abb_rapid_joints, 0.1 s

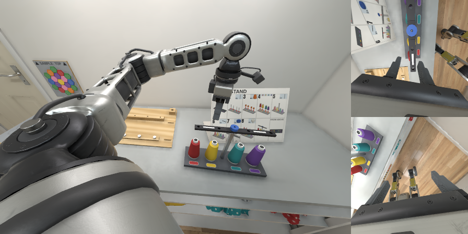R joints 125 42 -98 108 -60 97 -114, 374 -152 364, 0 0 -100, 0 -100 0, 110. L joints 95 51 -79 103 96 -103 -12, 439 230 278, 1 0 -100, -90 -43 -1, 44. Torso joints 422. Base. Head 49 38. Camera 96 66 528, 51 60 -62, 76 -65 0
T_ROB_R: MoveAbsJ [124.9,41.9,-97.8,108.2,-60.4,96.9,-113.6], vmax, fine, tool0;
T_ROB_R: g_MoveTo 110.0;
T_ROB_L: MoveAbsJ [94.9,51.0,-79.3,102.7,95.9,-102.8,-11.9], vmax, fine, tool0;
T_ROB_L: g_MoveTo 44.0;
Set_torso [422.2];
Set_base [0.0,0.0,0.0];
Set_head [49.5,38.0];

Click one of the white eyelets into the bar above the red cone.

T_ROB_L: MoveAbsJ [93.0,59.2,-79.0,108.2,95.8,-101.9,-5.6], vmax, fine, tool0;
